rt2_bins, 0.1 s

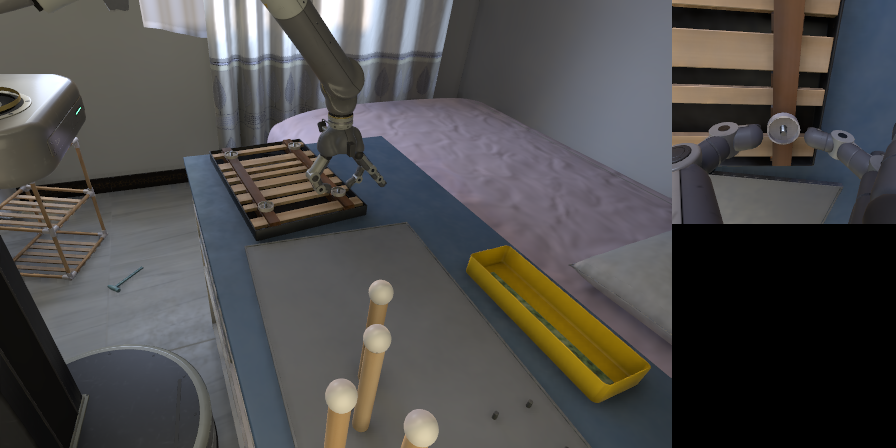R 682 206 832, 5 1 -100, 98 21 5, 43, tips 0 -34 158, 30 121 160, 0 32 161, -30 115 165. Base. Camera 406 -676 1366, 25 78 -57, 96 -25 7

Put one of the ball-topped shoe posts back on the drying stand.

0 128 128 135 128 128 128 182 128 128 128 128 128 128 128 128 128 128 131 126 128 128 128
